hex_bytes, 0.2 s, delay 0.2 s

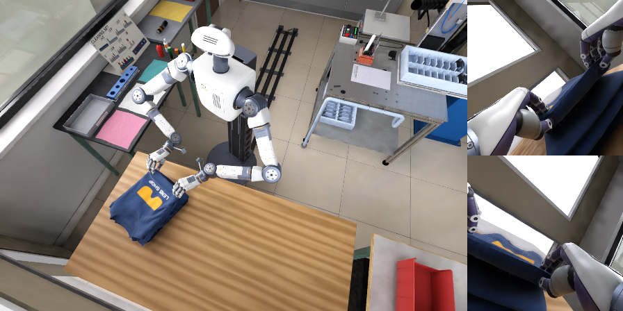R -459 1224 558, -37 68 -64, -50 -72 -48, 6, tips 14 37 124, 22 57 125, 4 58 125, -13 54 123, -28 54 109. L -315 1225 437, -57 72 -40, 66 69 29, 4, tips 19 -41 123, 21 -60 126, 4 -59 125, -13 -54 122, -27 -55 109. Base. Camera 1333, -1 88 48, 100 1 0

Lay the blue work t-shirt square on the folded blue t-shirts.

7F37728197C6810804FFF80080080080080080080080080080080080080080080082488682783A7EE814FFF800800800800800800800800800800800800800800800800800800
